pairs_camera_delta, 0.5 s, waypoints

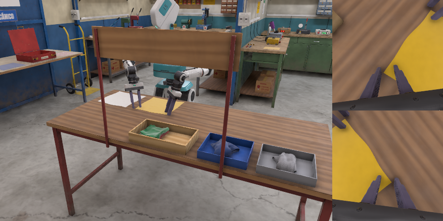R -211 -31 1882, 13 98 11, -94 16 -30, 39. L 12 11 1782, -30 91 30, -34 -40 85, 37. Base. Camera 1523, 0 -92 -39

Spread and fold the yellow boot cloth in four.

R: position x=+0 y=+4 z=+0 | L: position x=-2 y=+6 z=+2
